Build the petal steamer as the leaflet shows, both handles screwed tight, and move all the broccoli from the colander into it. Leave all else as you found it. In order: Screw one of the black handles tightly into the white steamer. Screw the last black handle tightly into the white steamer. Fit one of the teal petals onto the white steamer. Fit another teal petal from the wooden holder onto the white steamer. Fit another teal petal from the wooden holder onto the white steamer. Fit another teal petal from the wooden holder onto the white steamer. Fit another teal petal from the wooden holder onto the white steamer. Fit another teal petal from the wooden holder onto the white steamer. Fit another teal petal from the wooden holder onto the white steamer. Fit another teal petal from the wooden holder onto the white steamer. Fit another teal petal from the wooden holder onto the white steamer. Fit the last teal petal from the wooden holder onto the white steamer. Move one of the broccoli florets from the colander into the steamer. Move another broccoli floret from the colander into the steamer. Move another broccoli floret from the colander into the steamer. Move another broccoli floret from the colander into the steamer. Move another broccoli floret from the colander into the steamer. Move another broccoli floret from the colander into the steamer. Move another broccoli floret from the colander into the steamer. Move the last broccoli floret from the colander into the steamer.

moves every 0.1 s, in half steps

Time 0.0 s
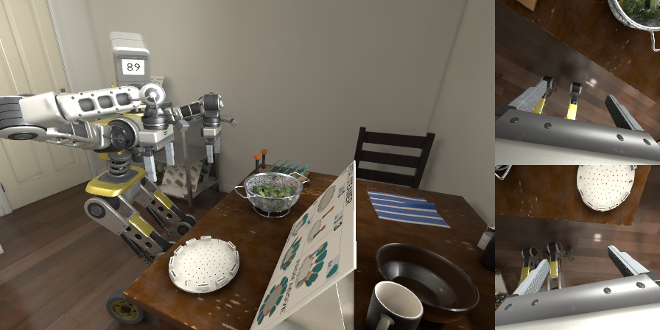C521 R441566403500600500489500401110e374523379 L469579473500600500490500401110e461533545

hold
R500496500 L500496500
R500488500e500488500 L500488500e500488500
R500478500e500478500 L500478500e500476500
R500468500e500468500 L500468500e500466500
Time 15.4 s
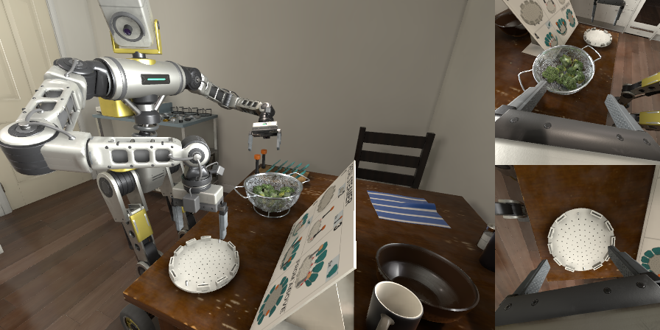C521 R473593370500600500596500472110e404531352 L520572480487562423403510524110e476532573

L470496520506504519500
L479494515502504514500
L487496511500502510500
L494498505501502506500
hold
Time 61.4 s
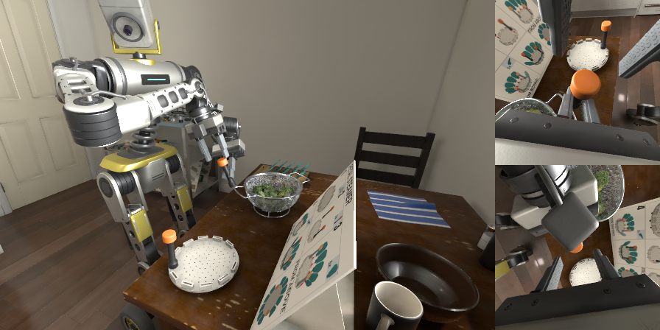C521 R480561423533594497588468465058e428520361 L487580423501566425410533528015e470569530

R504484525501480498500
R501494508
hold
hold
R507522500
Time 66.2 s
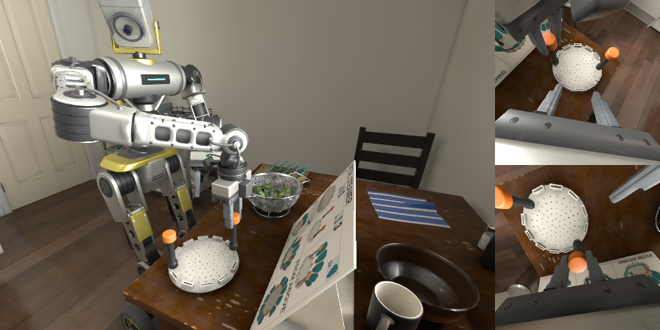C521 R494587372500600500545500589030e425518358 L475582395500582443400500501056e464569490

R503524502 L470546498500500500460
R502522501 L475578504500500500465
R502512501 L492596507
R500508503 L512588474
R499504502 L524566436
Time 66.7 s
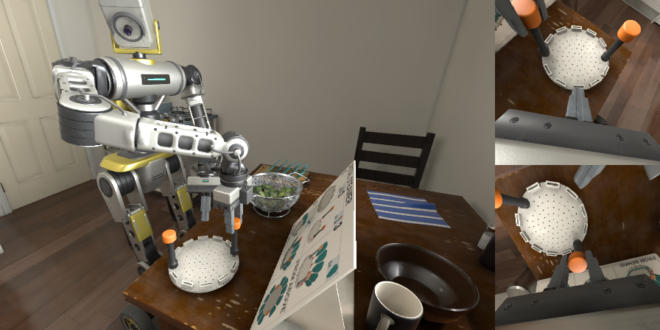C521 R494592372500600500545500589030e425520359 L472603391499582443400500500000e459572494

L521538424e519472437
R497502498 L512520439e521472448
R498504499 L506506468e512482469
R500506500 L503498490
R500506500
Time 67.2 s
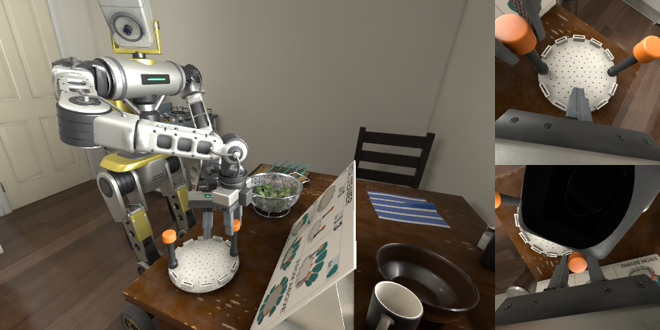C521 R494593372500600500545500589030e425521359 L474607381499582443400500500000e462567483

hold
hold
hold
R500502500 L501510498
R500504500 L501522498
R500506500 L498526499
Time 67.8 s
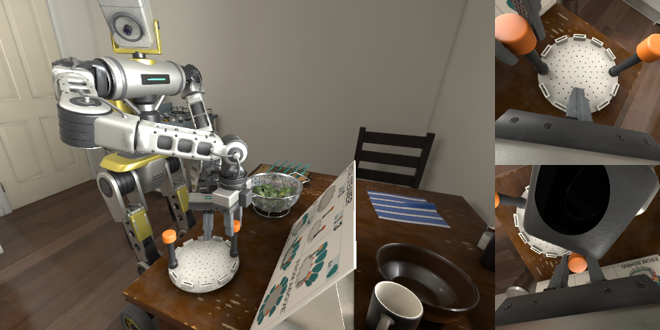C521 R494593372500600500546500589030e425521359 L475609381500582443400500500000e462567483

R500504500500504500500 L497524500
R500502500500528500500 L500524500501498498500
R500502500500558500500 L500522500
R500500500499586502500 L500514500
R500500500499604502500e502500501 L499512502
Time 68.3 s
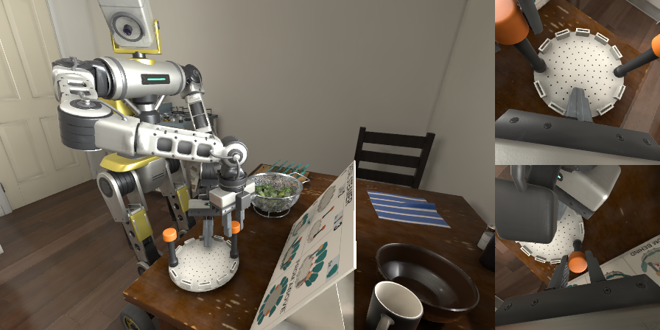C521 R494594372500600500576500565030e425522359 L475613380501582442400501500000e461567483

R500500500500612500500
R500500500500614503500
R500500500500616503500
R500500500500616500500e497504500
R500500500502614501500
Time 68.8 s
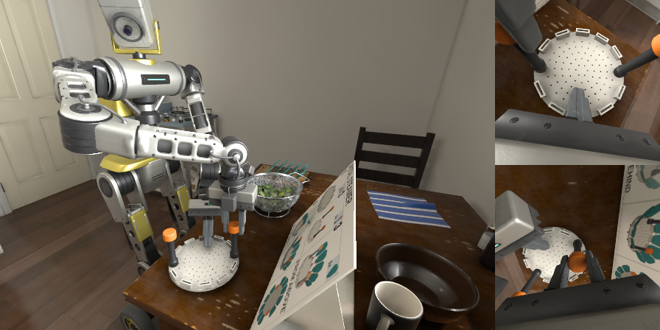C521 R494594372500600500594499465030e425524359 L475613380501582442400501500000e461567483

R498500499502614501500
R499500502500614503500
R500500500502614501500e502502501
R499500502502614501500
R499500502502616501500
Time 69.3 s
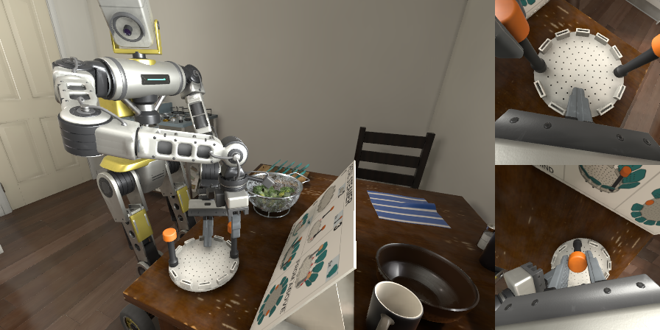C521 R494594372500600500515500401030e424525360 L475613380501582442400501500000e461567483

R499500502502616501500
R499500502502614501500
R499500502502614501500e499506502
R499500502502614501500
R499500502500614500500
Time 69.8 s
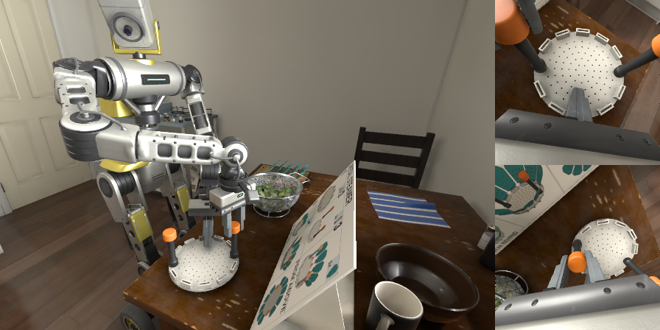C521 R494594372500600500421500439030e424528361 L475613380501582442400501500000e461567483

R499500502500614500500
R499500502502614501500e498508503
R499500502502616501500
R500500503500616500500
R500500503500612500500e498510503
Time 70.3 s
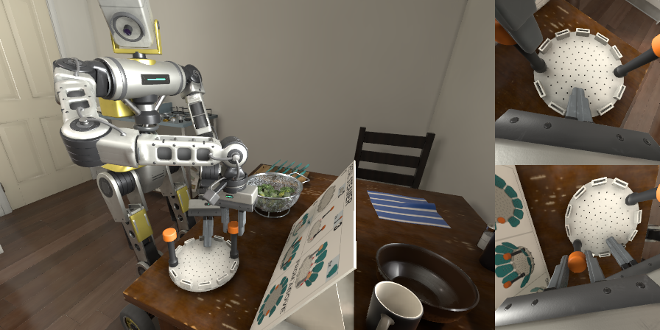C521 R494594372500600500409500541030e423531362 L475613380501582442400501500000e461567483

R500500503500594500500
R500500503500572500500
R500500503500542500500
hold
hold
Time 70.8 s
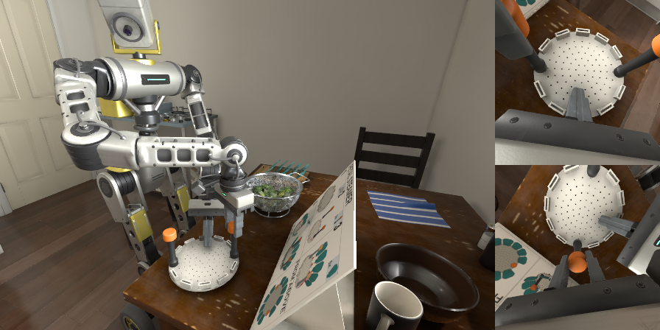C521 R494594372500600500444500583030e423533362 L475613380501582442400501500000e461567483

hold
R500500500500500500514
hold
hold
hold
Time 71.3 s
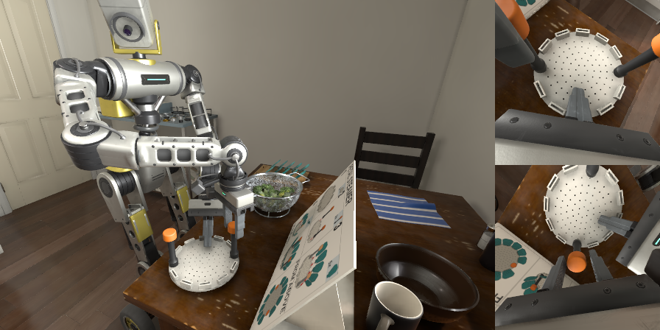C521 R494594372500600500444500583044e423533362 L475613380501582442400501500000e461567483

R501502498500484500500
R501500498500456500500
R500500500500428500500
R500500500502406501500e504484495
R501502498502392501500
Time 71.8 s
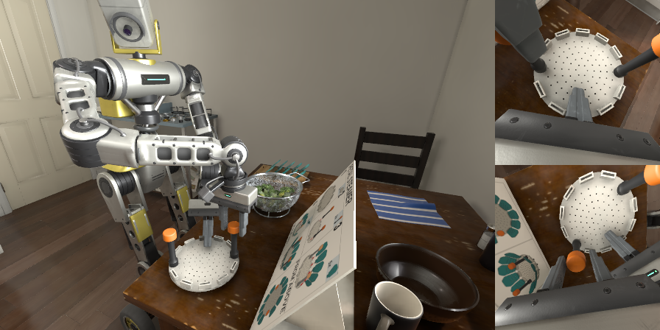C521 R494594372500600500407500537044e423531362 L475613380501582442400501500000e461567483

R501500498500388500500
R500502500500388500500
R501500498500388500500
R501500498502388501500e505484496
R500500500502388501500
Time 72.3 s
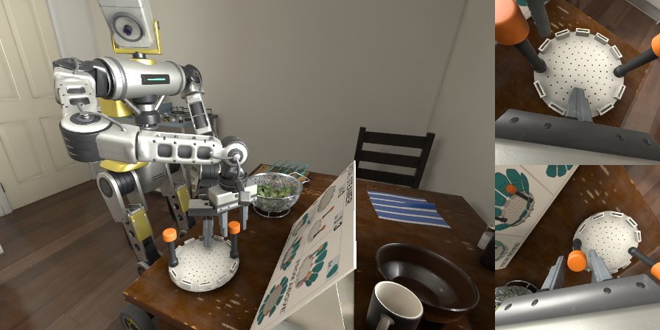C521 R494594372500600500415500447044e424528361 L475613380501582442400501500000e461567483

R500502500501386498500
R500502500501386498500
R501500498500388500500
R501500498500388500500e502486497
R501502498500388500500
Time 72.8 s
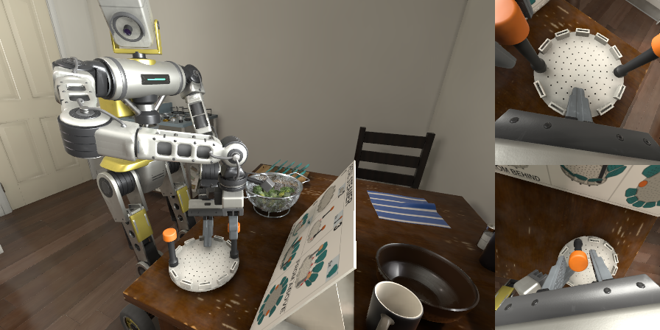C521 R494594372500600500515500401044e424526360 L475613380501582442400501500000e461567483

R500500497500388500500
R500502500500388500500
R500500500500386500500
R500500500500386500500e504488498
R501500498500388500500
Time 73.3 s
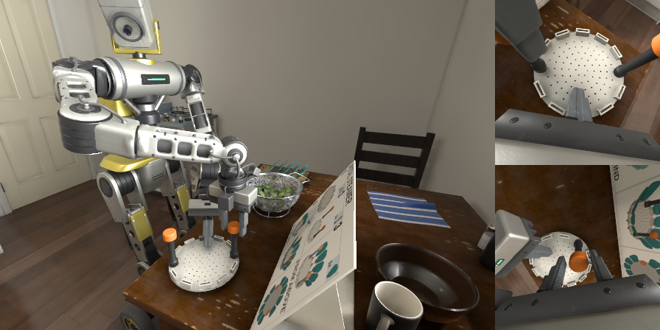C521 R494594372500600500589500454044e425524359 L475613380501582442400501500000e461567483

R501502498500388500500
R500502500500388500500
R501500498500388500500e501490498
R501500498500388500500
R501502498500386500500
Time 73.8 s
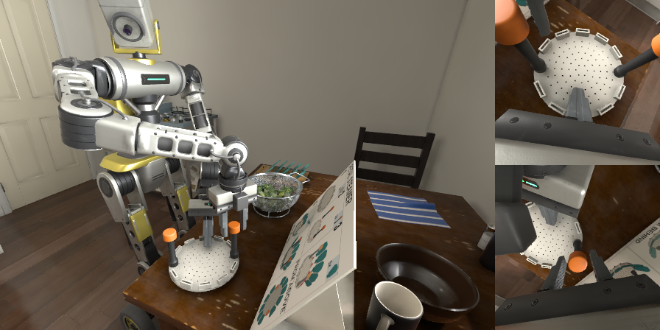C521 R494594372500600500584500554044e425522359 L475613380501582442400501500000e461567483

R500502500502386501500
R500500500500398500500e501492498
R500500500500416500500
R500502497500442500500
R501502498500474500500
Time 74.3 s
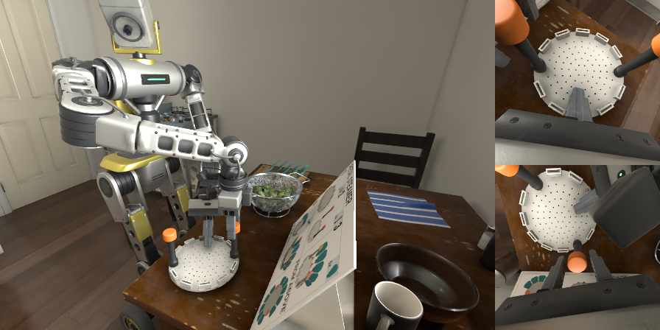C521 R494594372500600500514500599044e426521359 L475613380501582442400501500000e461567483

hold
hold
R501500498500500500460
R501500498500500500460
R500500500502500501469
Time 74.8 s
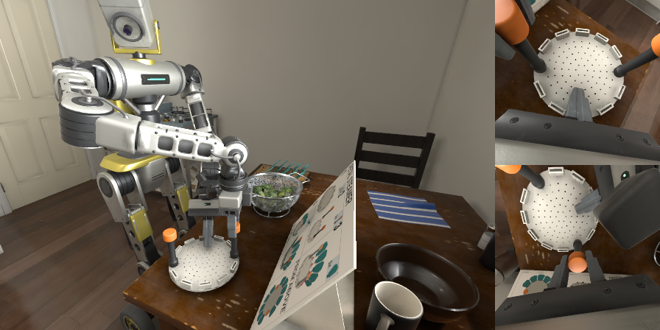C521 R494594372500600500513500599030e426521359 L475613380501582442400501500000e461567483

hold
R500500500500516500500
R500500500500542500500
R500500500500570500500
R500500500500594500500e500500500
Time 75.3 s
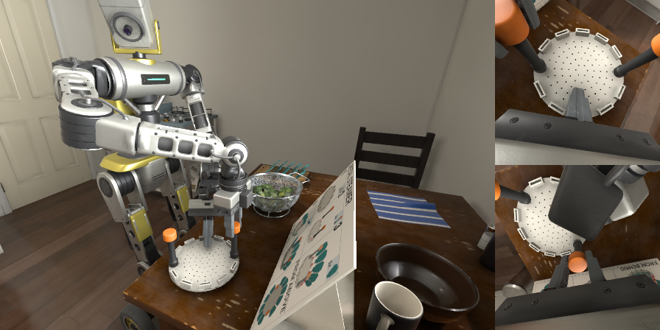C521 R494594372500600500549500587030e425522359 L475613380501582442400501500000e461567483

R500500500500608500500
R500500500500612500500
R500500500500614500500
R500500500500614500500e500502500
R500500500500612500500
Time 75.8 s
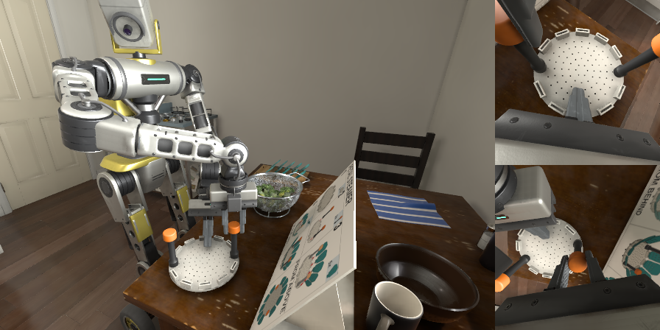C521 R494594372500600500600500501030e425523359 L475613380501582442400501500000e461567483

R498500499500612500500
R498500499500612500500
R498502499499614502500e499504502
R500502500500614503500
R497500500502612501500
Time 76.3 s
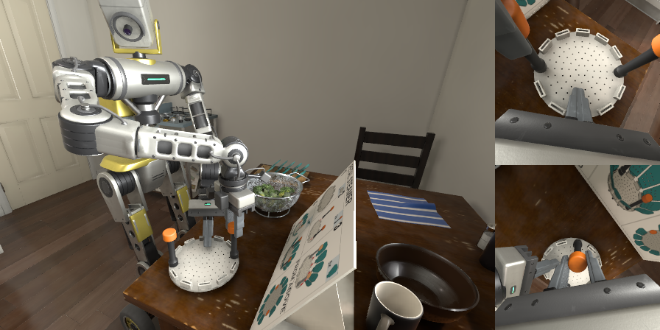C521 R494594372500600500550500413030e425525360 L475613380501582442400501500000e461567483

R497500500499612502500
R499502502500612503500e500504503
R499502502502614501500
R498500503502614501500
R498500503502612501500
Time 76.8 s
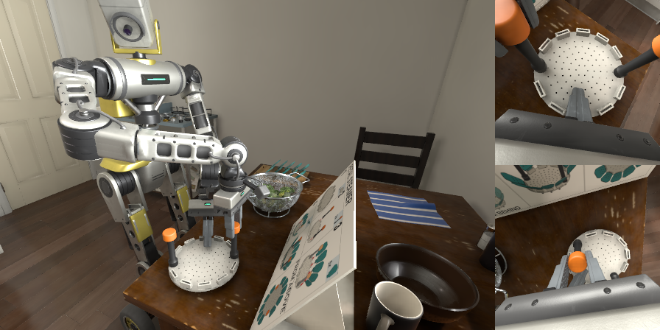C521 R494594372501600499450500414030e424527360 L475613380501582442400501500000e461567483

R498502503502612501500e500506503
R498502503502612501500
R498502503502612501500
R498502503502612501500
R499502504502614501500
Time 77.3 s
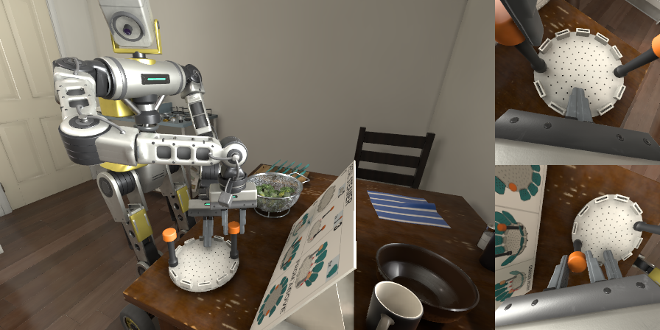C521 R494594372500600499400500500030e423530361 L475613380501582442400501500000e461567483

R499502504502614501500e500508503
R499500504502612501500
R500500503502602501500
R500500503502584501500
R500500503502556501500
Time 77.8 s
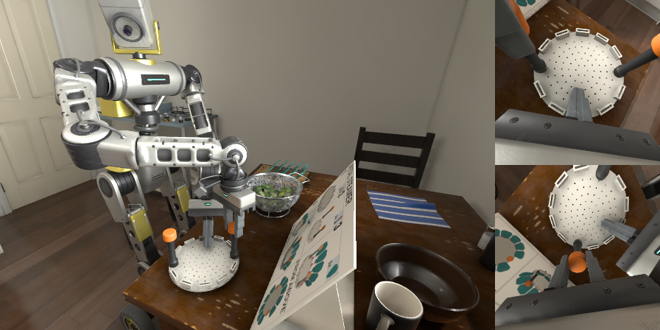C521 R494594372500600500439500579030e423533362 L475613380501582442400501500000e461567483

R500500503502526501500
hold
hold
R500500503502498501514
hold
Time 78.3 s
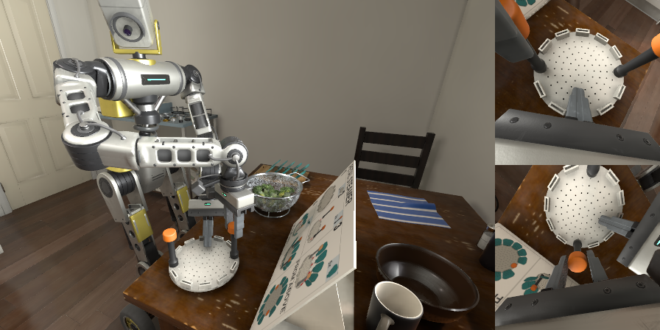C521 R494594372500600500444500583035e423533362 L475613380501582442400501500000e461567483

R500500500
R500502497500500500500
R500502497500496500500
R500502500500472500500
R501500498500444500500e501488496
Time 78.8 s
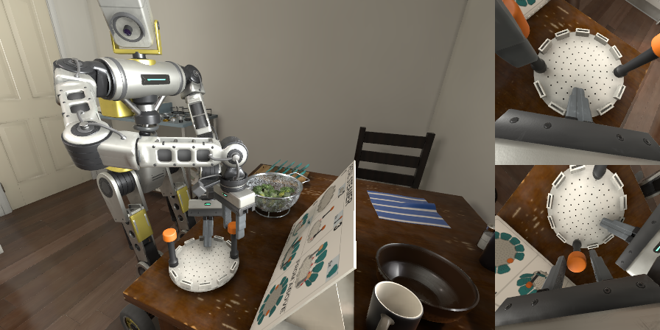C521 R494595372500600500432500574044e423533362 L475613380501582442400501500000e461567483

R501500498500416500500
R501500498502396501500
R500502500502388501500
R500502500501388498500e502486494
R500500500501388498500
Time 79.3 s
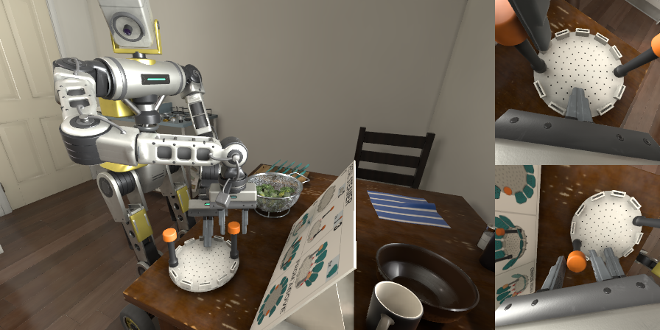C521 R494594372500600500401500486044e423530361 L475613380501582442400501500000e461567483

R501500498500388500500
R500502500500388500500
R501500498500388500500
R501500498500386500500e505486496
R500502500502386501500
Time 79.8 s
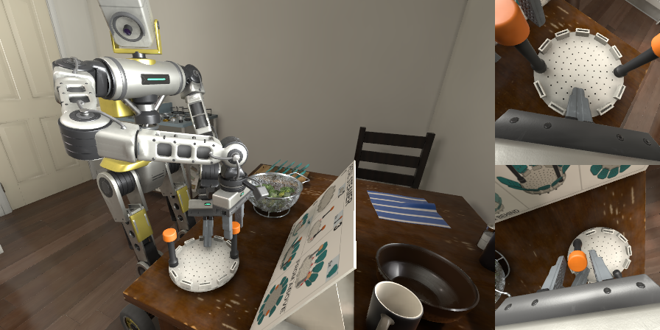C521 R494594372500600500463500407044e424527360 L475613380501581442400501500000e461567483

R500500500500388500500
R501500498500388500500
R501500498500388500500
R500502500500388500500e504488498
R500502500500386500500
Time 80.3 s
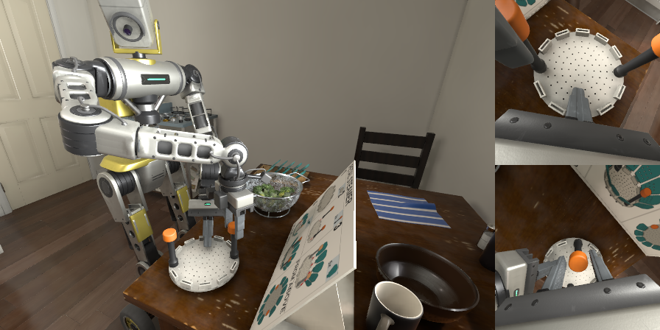C521 R494594372500600500553500416044e425525360 L475613380501582442400501500000e461567483

R501500498500386500500
R501500498500388500500
R500500500500388500500
R498502499500388500500e502488497
R500502497500388500500
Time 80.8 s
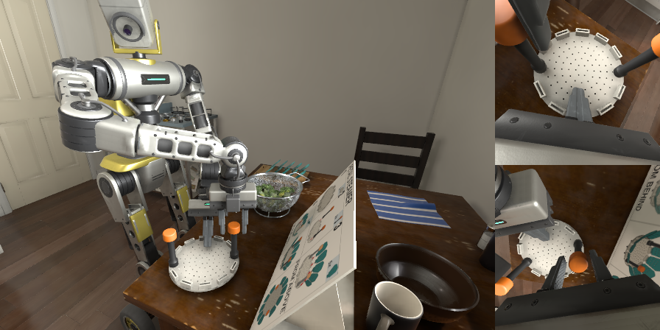C521 R494595372500600500599500515044e425523359 L475613380501581442400501500000e461567483

R501500498500388500500
R500500500502388501500
R500500500502386501500
R501502498500390500500e503490500
R501502498500406500500
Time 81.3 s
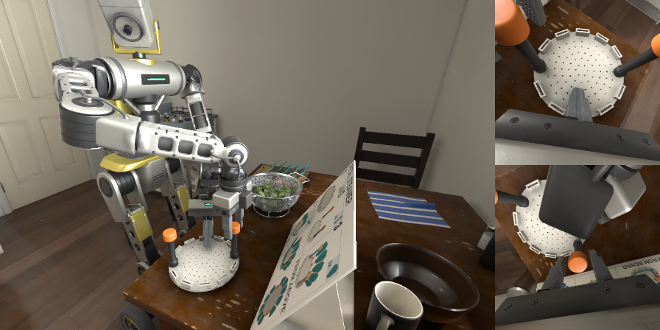C521 R494595372499600500538500592044e426521359 L475613380501582442400501500000e461567483

R500500500500428500500
R500500500501458498500
hold
hold
hold
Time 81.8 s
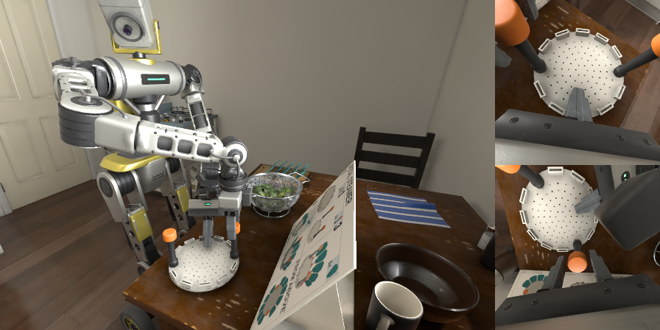C521 R494594372500600500513500599044e425521359 L475613380501582442400501500000e461567483

R501502498500500500460
R501502498500500500460
R500502500500500500469
hold
R500502500500516500500
R500502500499542502500
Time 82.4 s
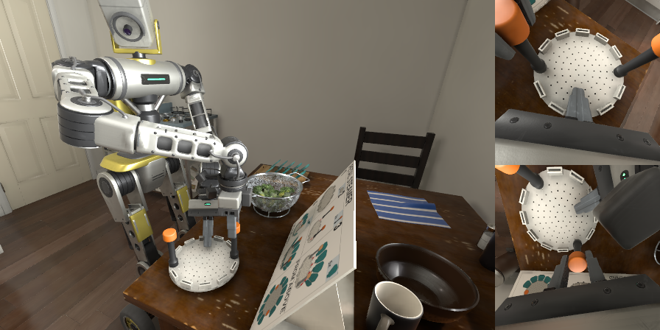C521 R494594372500600500518500598030e425521359 L475613380501582442400501500000e461567483

R500502500499572502500
R500502500500596500500e500502500
R500502500499608502500
R500502500500612503500
R500502500502612501500
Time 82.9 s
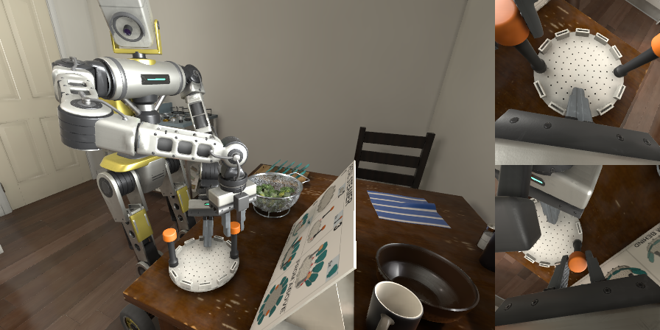C521 R494594372500600500586500550030e425522359 L475613380501582442400501500000e461567483

R500502500499612502500e499502502
R500502500500612503500
R498502499502614501500
R498502499502614501500
R498502499502612501500e502504501
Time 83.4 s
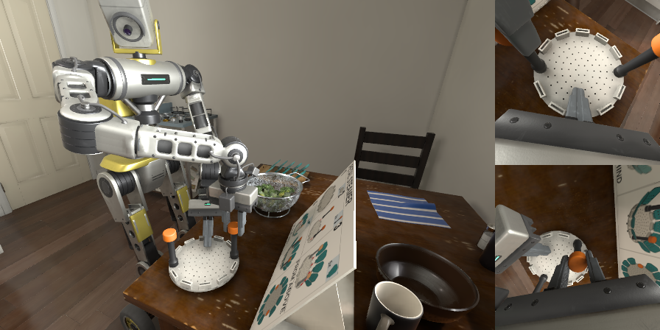C521 R494594372500600500587500450030e425524360 L475613380501582442400501500000e461567483

R498502499502612501500
R498502499502614501500
R498502499502614501500
R497502500502612501500e499506502
R497502500502612501500
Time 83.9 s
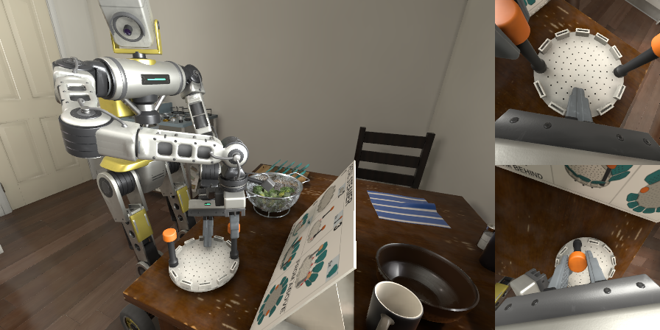C521 R494594372500600500500500400030e424526360 L475613380501582442400501500000e461567483

R497502500502614501500
R497502500500614500500
R499502502500612500500e497506500
R499502502500612500500
R499502502500612500500
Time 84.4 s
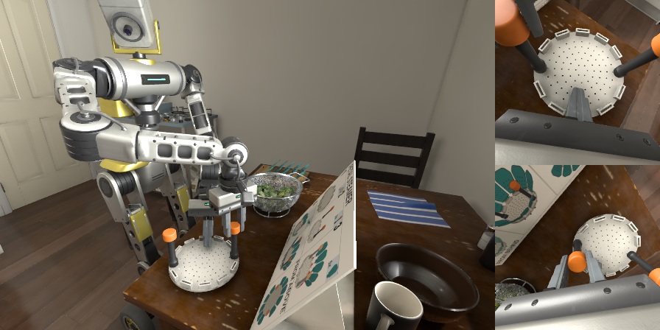C521 R494595372500600500419500442030e424528361 L475613380501582442400501500000e461567483

R499502502500612500500
R499502502500614500500e498508503
R499502502500614500500
R499502502500612500500
R500502503500602500500
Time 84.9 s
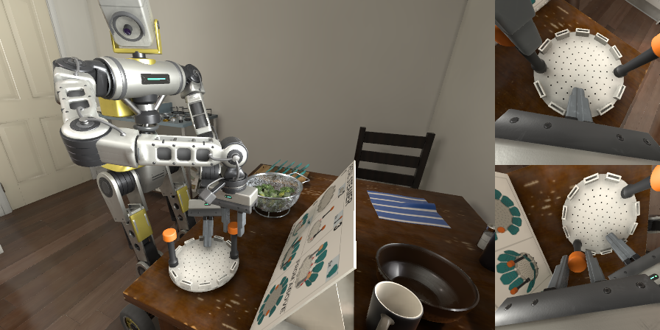C521 R494595372500600500414500551030e423531362 L475613380501582442400501500000e461567483

R500502503500584500500
R502502501500556500500e500502500
R502502501500526500500
hold
hold
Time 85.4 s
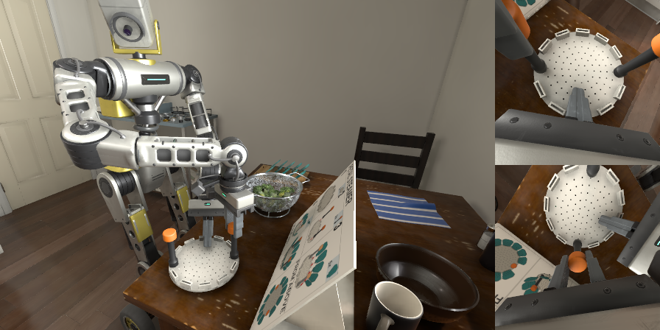C521 R494595372500600500444500583030e423532362 L475613380501582442400501500000e461567483

R502502501500500500514
hold
hold
R500500497
R500500497500494500500
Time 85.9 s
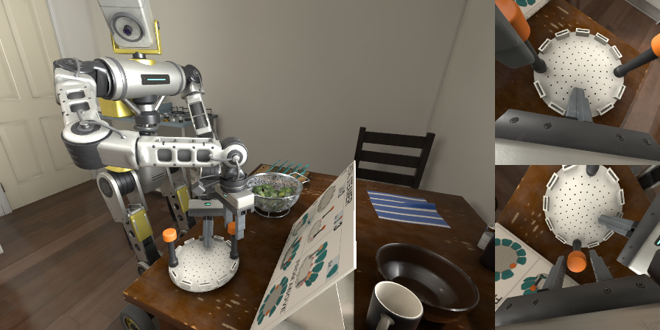C521 R494595372500600500444500583044e423533362 L475613380501581442400501500000e461567483

R498500499500472500500
R500500500500444500500
R501500498500416500500
R501500498500398500500
R501500498500390500500e504484495
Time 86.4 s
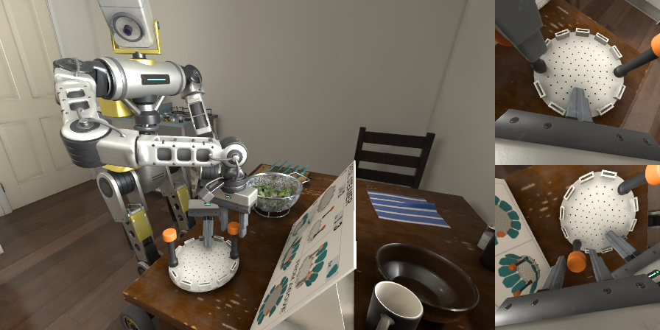C521 R494595372500600500408500538044e423531361 L475613380501581442400501500000e461567483

R500502500500386500500
R501502498500386500500
R500502500502388501500
R500500500502388501500
R500500500500388500500e504486495
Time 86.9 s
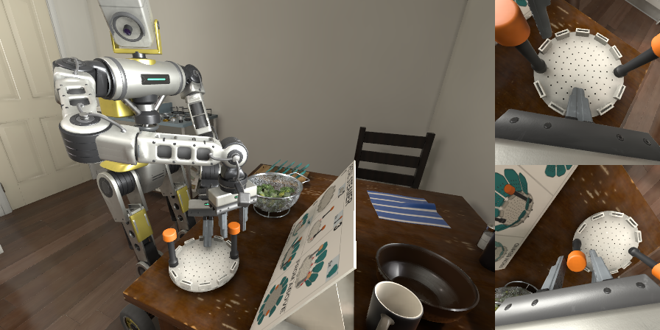C521 R494595372500600500421500439044e424529361 L475613380501582442400501500000e461567483

R501500498500388500500
R501500498500388500500
R501502498502386501500
R501500498502386501500e501488498
R500500500500388500500
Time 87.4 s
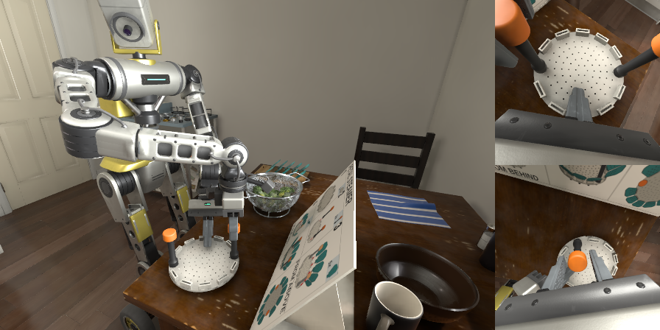C521 R494595372499600500514500401044e425526360 L475613380501582442400501500000e461567483

R500502500500388500500
R500502500500388500500
R501500498500388500500e504488498
R501500498500386500500
R501500498500386500500
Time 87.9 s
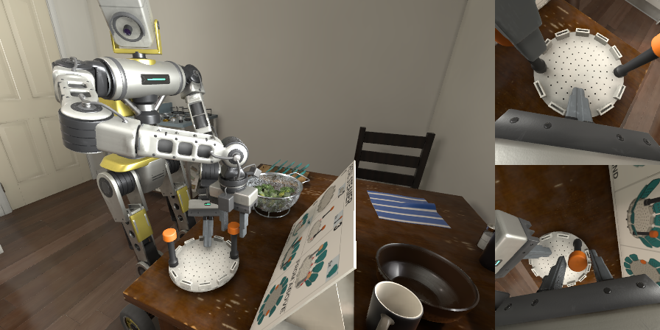C521 R494595372500600500593500463044e425523360 L475613380501581442400501500000e461567483

R500502500502388501500
R500502500502388501500
R500502500501388498500e502488497
R501500498501388498500
R501500498500388500500
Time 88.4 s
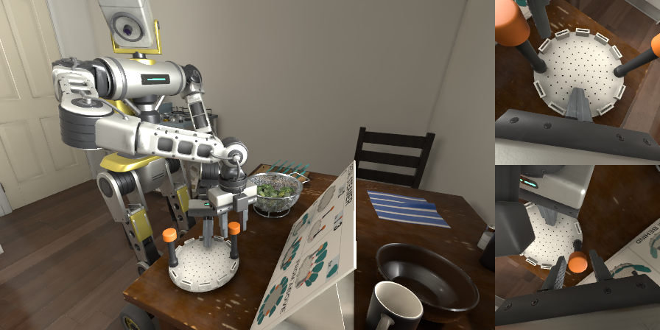C521 R494595372500600500578500562044e425522359 L475613380501581442400501500000e461567483

R500502500500390500500
R500500500500406500500
R501500498500426500500
R501500498500458500500
hold
